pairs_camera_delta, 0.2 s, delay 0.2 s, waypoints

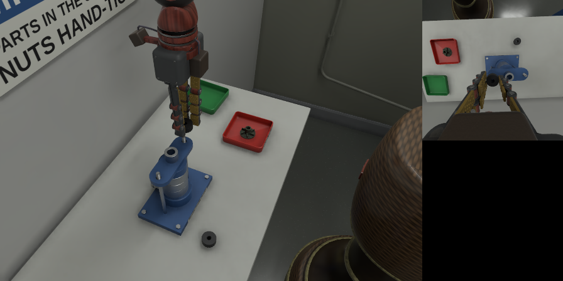R -53 -39 660, 0 69 72, -41 66 -63, 30. Camera 670, 0 -68 -73

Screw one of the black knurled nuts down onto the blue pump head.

position x=-4 y=+9 z=+20 rotation rx=+0.3 ry=-5.3 rz=-5.2 grip=-5
